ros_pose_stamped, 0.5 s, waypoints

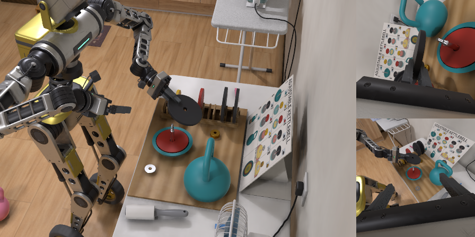R 353 -211 1185, 27 75 -60, 96 -24 13, 110. L 410 142 927, 89 -24 -38, -41 -6 -91, 12. Base. Camera 998 -1165 2204, -29 66 -69, 91 41 0
right_pose: {position: {x: 0.3532, y: -0.2110, z: 1.1852}, orientation: {x: -0.687, y: -0.572, z: -0.388, w: 0.225}}
right_gripper: {position: 0.1100}
left_pose: {position: {x: 0.4102, y: 0.1420, z: 0.9272}, orientation: {x: -0.560, y: 0.615, z: -0.467, w: 0.300}}
left_gripper: {position: 0.0120}
base: {forward: 0.0000, left: 0.0000, turn_left: 0.000}

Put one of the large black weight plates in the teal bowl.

right_pose: {position: {x: 0.3522, y: -0.2112, z: 1.1854}, orientation: {x: -0.687, y: -0.572, z: -0.388, w: 0.225}}
left_pose: {position: {x: 0.3833, y: 0.0754, z: 0.9023}, orientation: {x: -0.440, y: 0.540, z: -0.555, w: 0.455}}
left_gripper: {position: 0.0000}
